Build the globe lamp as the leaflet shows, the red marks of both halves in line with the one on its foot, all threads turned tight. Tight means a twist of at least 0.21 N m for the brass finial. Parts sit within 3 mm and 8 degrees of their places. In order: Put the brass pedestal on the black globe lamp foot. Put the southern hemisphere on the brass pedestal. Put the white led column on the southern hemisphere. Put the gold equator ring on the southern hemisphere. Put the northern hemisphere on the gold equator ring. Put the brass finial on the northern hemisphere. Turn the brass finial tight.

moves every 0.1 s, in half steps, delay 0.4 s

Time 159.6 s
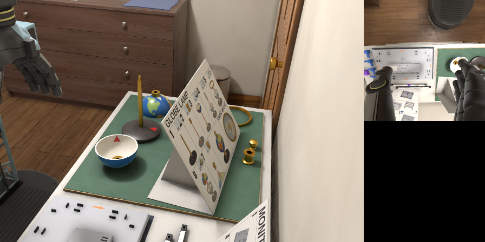C534 R423603413500600500528499596152t500408676i530590678m500590678r470590678e353470481

hold
B505500502
B518500507
B534500513
B545501518
B549501520
B546501517
B535500512
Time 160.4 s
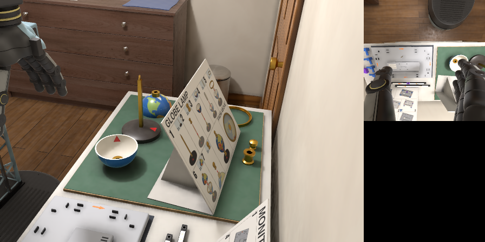C534 R428602413501600500527499596152t500408676i530590678m500590678r470590678e357470481

B519500507
hold
hold
hold
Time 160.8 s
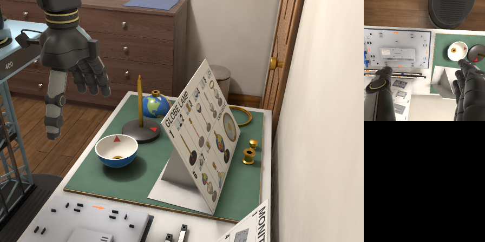C534 R454603414500600501522499598152t500408676i530590678m500590678r470590678e378470478

hold
hold
hold
hold
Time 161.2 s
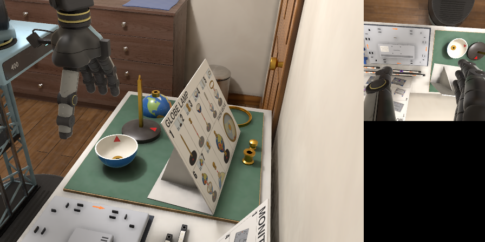C534 R458602414500600500521499598152t500408676i530590678m500590678r470590678e384470477

hold
Ri500504499r500504499
Ri500514494r500514494
Ri500522488r500522488
Ri500520488r500520488
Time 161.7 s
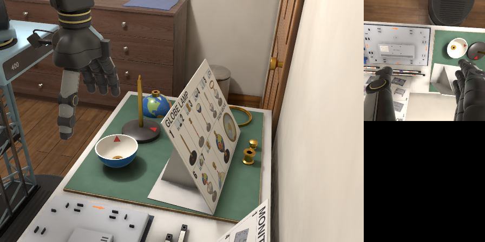C534 R458603414500600501521499598152t500408676i530590678m500590678r470590678e384470477

Ri500516489r500516489
Ri500514489r500514489
Ri500510491r500510491
hold
hold
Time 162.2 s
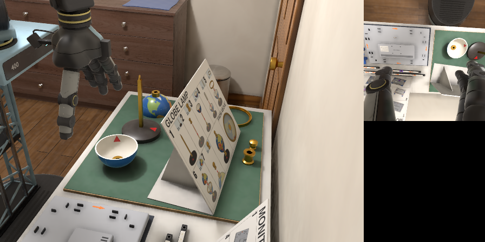C534 R458603414500600501521499598152t500407676i530610668m500590678r470610668e384470477

R512500505
R529500512t500501500i500501500r500501500
R555502523t500504500m500496500
R576504531t500507500m500493500
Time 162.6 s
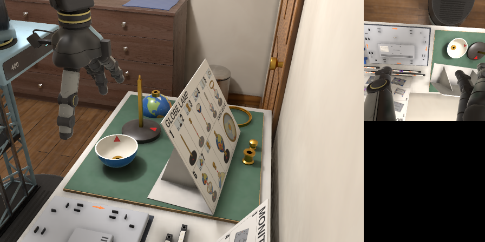C534 R458603414500600501521499598152t500407676i530623658m500590678r470623658e384470477

R591508539t500509500m500490500
R598512542t500510500m500490500
R599516543t500510499m500490499
R599518543502500499500t500508499m500490499
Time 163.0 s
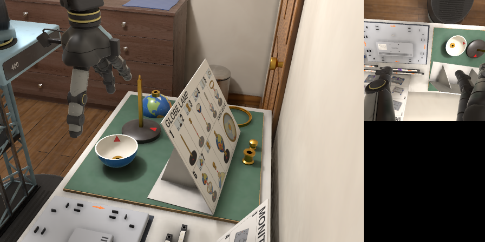C534 R464603417500600501521499598152t500409676i530626656m500589678r470626656e386471477

R597520544t500506500m500490500
R597524544501498498500t500506500m500490500
R597528546t500507500m500489500
R595530545t500508500m500488500
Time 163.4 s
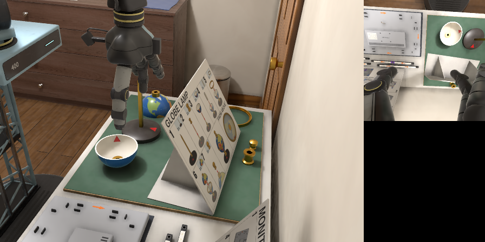C534 R484605426500600501521499598132t500421676i530625657m500576679r470625657e398475474

R593536545t500508500m500488500
R588540544t500508500m500489500
R587546545t500509500m500489500
R585552546501500498500t500509499m500489500
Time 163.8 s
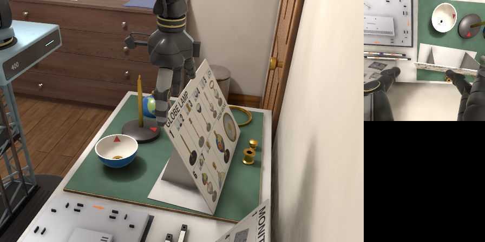C534 R504610436500600502521498598111t500428676i530625657m500563678r470625657e411483472

R581558547t500509499m500495500
R576562546t500509500m500496500
R572566545t500509500
R570570544t500510500
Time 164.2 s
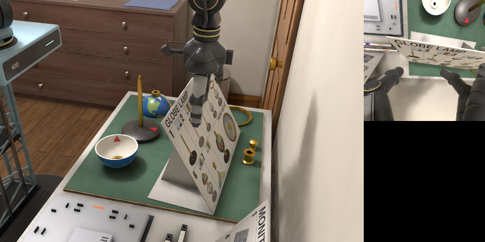C534 R524619446500600502521498598089t500437676i530625657m500549678r470625657e426493472

R565572543t500501500m500497500
R566574545501498498500t500506500i500498502m500487498r500498502
R564574546t500502500i500499500m500499500r500499500
R563578542t500505500m500503500
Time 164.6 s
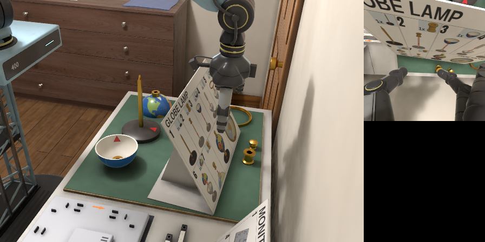C534 R540632456500600503521497598072t500447676i530625657m500543678r470625657e441506473

R558578539i500502498r500502498
R552580534i500503497r500503497
R536570523i500503497r500503497
R520556511i500505496r500505496
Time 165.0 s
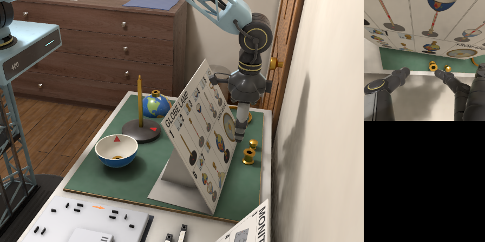C534 R554647466500600504520496598059t500453676i530624658m500535677r470624658e454521476

R507532502i500505496r500505496
R500514500501500498500
hold
Ri500501499
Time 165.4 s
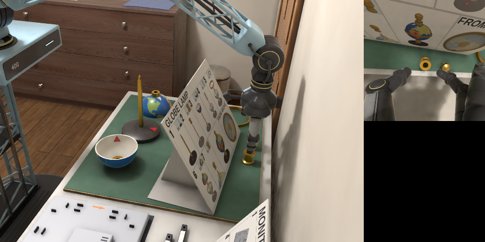C534 R565664473499600504520496598062t500455676i530620661m500541678r470620661e465537480

hold
hold
hold
R498510501500504500500t500502500m500498500
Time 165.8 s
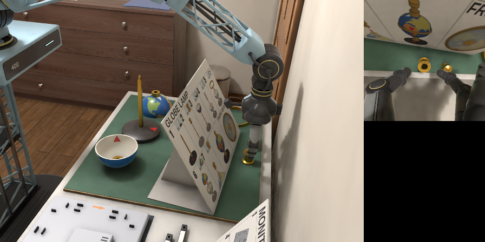C534 R566668474501600504520496598062t500456676i530624657m500541678r470624657e466540480

R497524503500510500500t500505500m500496500
R497536503500510500500m500496500
R497538503500506500500t500505500m500496500
R498538501500504500500t500501500m500500501
R500534500t500504499i500498501m500495499r500498501
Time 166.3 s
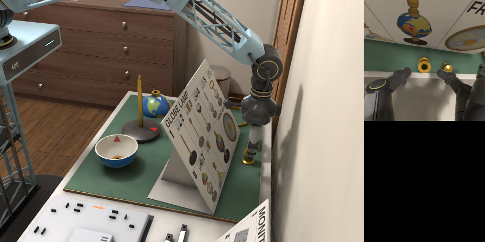C534 R566670474501600504522495597061t500456676i530625657m500541678r470625657e466540480

R500520500t500502500i500500499m500499500r500499500
R498508501t500505500i500501499m500496500r500501499
R500502500t500507500m500494500r500502499
R500502500t500510500m500490500
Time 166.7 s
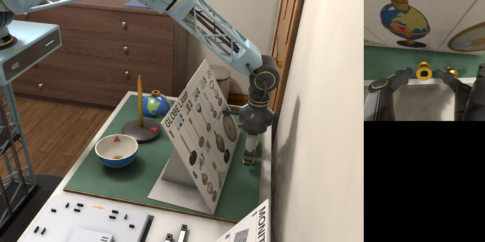C534 R565678474501600504527496596054t500460676i530625657m500537678r470625657e468544480

R500502500t500511500m500489500
Rt500512500m500489500
Rt500505499i500498502m500493498r500498501
Rt500509497i500493506m500486495r500495504
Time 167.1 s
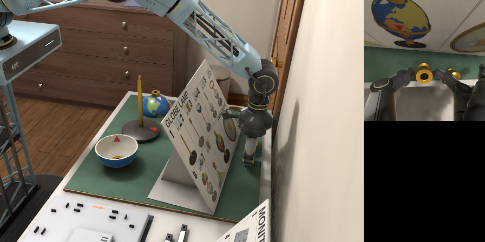C534 R565680474501600504527496596042t500466676i530625656m500532678r470626656e468546480

R500496500t500513495i500493506m500480492r500493506
R500482500i500492506r500492506
R498460501500504500500t500514495i500492506m500480492r500492506
R491432505500512500500i500492506m500481493r500492506
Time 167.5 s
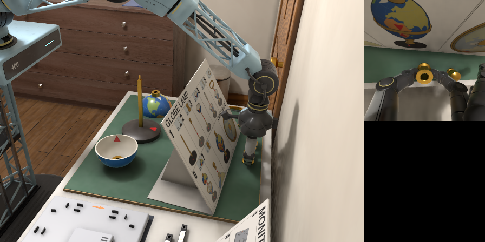C534 R565680474501600504527496596024t500475676i530624657m500522678r470623658e468546480

R482410510500520500500i500492505r500492505
R470400513500526500500i500492505r500492505
R461400518500528500500i500492505r500492505
R456402520500528500500i500492505m500480492r500492505
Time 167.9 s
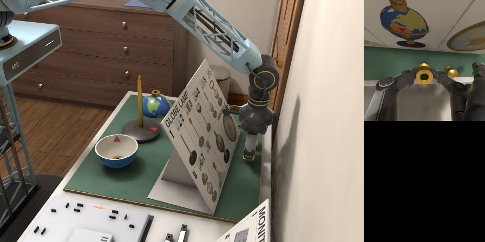C534 R565675475501600504529496596021t500476675i530614665m500521677r470614665e468544481

R452402523501528502500i500492505r500492505
R449404526501528502500
R447406526501528502500
R443408527501528502500
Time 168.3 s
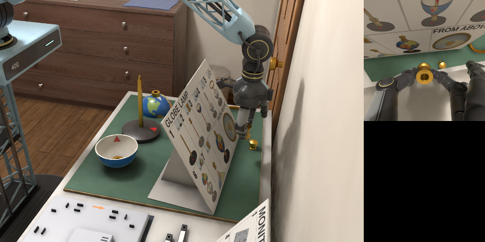C534 R558654478503600504547495588021t500476675i530605671m500521677r470605671e460525484

R442410528501528502500
R440414529501526502500
R438416529501528502500
R432422531501528502500
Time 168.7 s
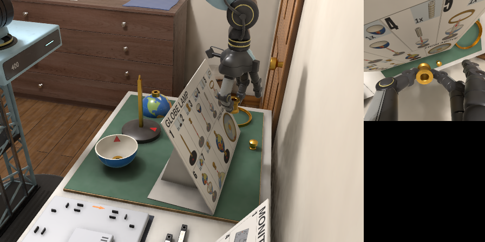C534 R547634483504600503564495577021t500476675i530598675m500521677r470598675e449506490

R425430535501528502500
R415448538501528502500
R407466538501528502500
R401490540501526502500
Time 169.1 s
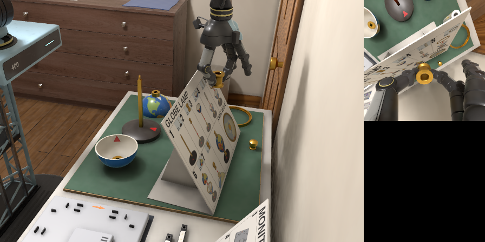C534 R534616489504600502579495562021t500476675i530598676m500521677r470598676e434489497

R399508541501526502500
R403522538501528502500
R405528537501528502500
R405534539502528501500
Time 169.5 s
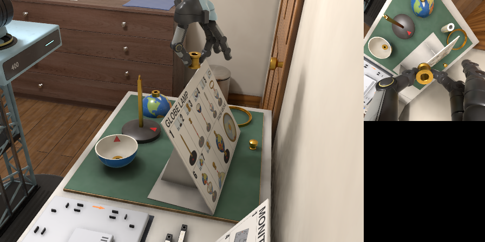C534 R516607497505600501590495544021t500476675i530598676m500521677r470598676e417476505

R407536538502526501500
R416534532501524502500
R429530528501520502500
R452524521501514502500
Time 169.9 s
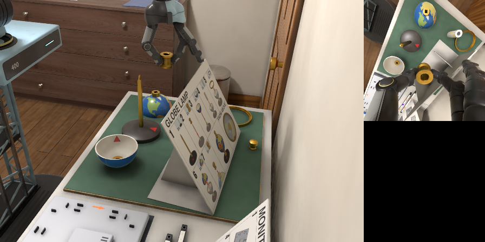C534 R495612505505600501597495525021t500476675i530598676m500521677r470598676e404469511

R474516512501508502500
R490508503
hold
hold
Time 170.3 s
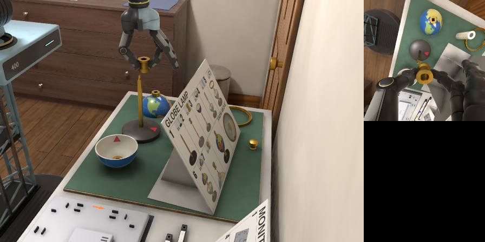C534 R478619511505600500600495508021t500476675i530598676m500521677r470598676e396465515

hold
hold
hold
hold
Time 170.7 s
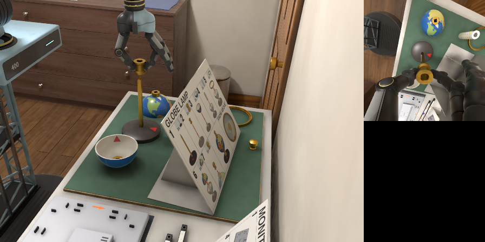C534 R475621512504600500600496506021t500476675i530598676m500521677r470598676e395465516

R498510499
R498522499
R498532499502500501500
R500534500
R500540500500500500500
R500546500
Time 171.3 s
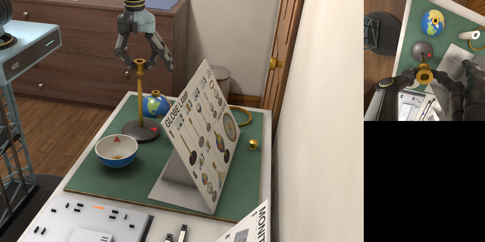C534 R475622512504600500600496506021t500476675i530598676m500521677r470598676e396465516

R500544500496500499500
R501536502489500499500
R499528504483500499500
R499524504477500499500e524510553
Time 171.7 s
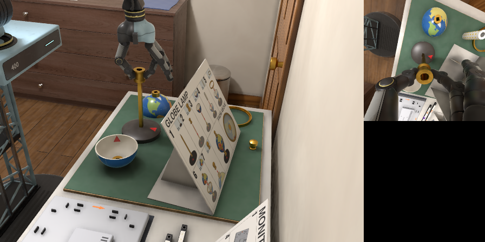C534 R475629512504600501600496506021t500476675i530598676m500521677r470598676e402468514

R499522504474500497500e525512561
R500522506472500498500e525516568
R500522506470500498500e528520571
R502526506468500497500e532528578
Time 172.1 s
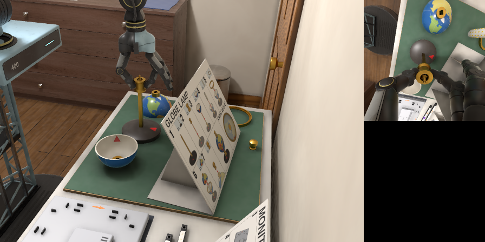C534 R475638512504600494600497506021t500476675i530598676m500521677r470598676e410471518

R502530508466500498500e538534585
R500532508463498496500e542542590
R502532508461498497500e544550598
R502530508466500498500e538554597
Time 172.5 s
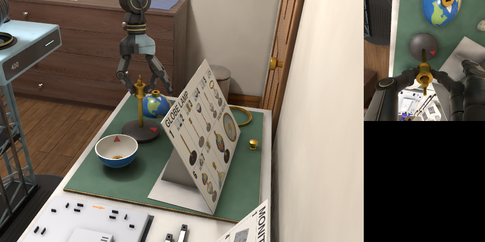C534 R475643512505597476600497507021t500476675i530598676m500521677r470598676e416474531

R502530506472500498500e532552584
R501538504482498497500
R501554502491498498500
R502570501
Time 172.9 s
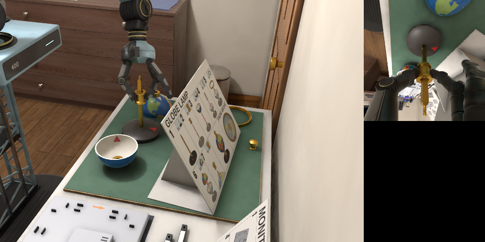C534 R475650513506588453600497508021t500476675i530598676m500521677r470598676e424483549

R502578501
R502568501
R501548502
R501526502
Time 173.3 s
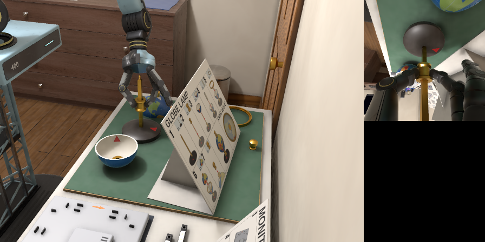C534 R475658513508581441600497508021t500476675i530598676m500521677r470598676e431493563

R502510501
hold
hold
R501500502m500482494
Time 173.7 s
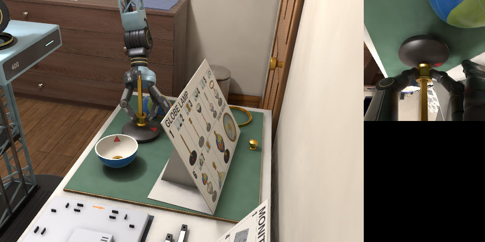C534 R475673513507580441600497508021t500476675i530598676m500521677r470598676e440507572

Rt500504501i500499500m500492499r500499500
Rt500481508i500497501m500514506r500497501
Rt500453508i500495502m500544507r500495502
Rt500442501i500494502m500562501r500494502
R499500498t500452495m500553495
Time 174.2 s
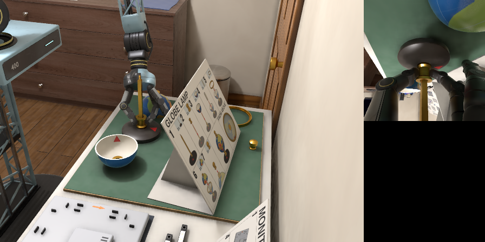C534 R475674513508580441600497509021t500476675i530598676m500521677r470598676e440508574

Rt500468492
Rt500483494m500514496
hold
R500498500
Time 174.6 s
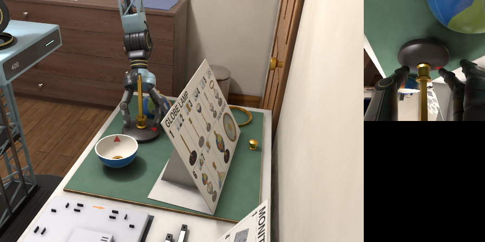C534 R475674513508580441600497509096t500439684i530593677m500559685r470593677e440508574

R498486509
R499474517
R499468517502500499500
R500468513504498501500
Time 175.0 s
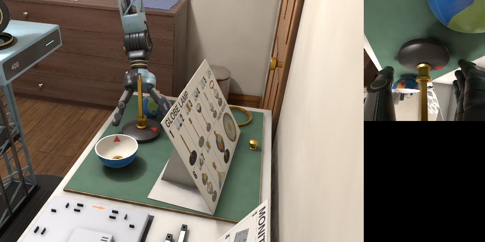C534 R475674513508580441600497509152t500410677i530590678m500590678r470590678e440508574

R502456499509492502500
R506440484515488502500
R509436468518486503500
R510440457518486505500
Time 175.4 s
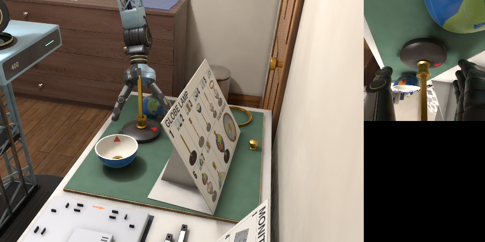C534 R475670516508581441600496509152t500408676i530590678m500591678r470590678e437503572

R510446455518486505500
R507456452516488504500e466454416
R501470448516490504500e474470435
R501480448514490506500e480476435
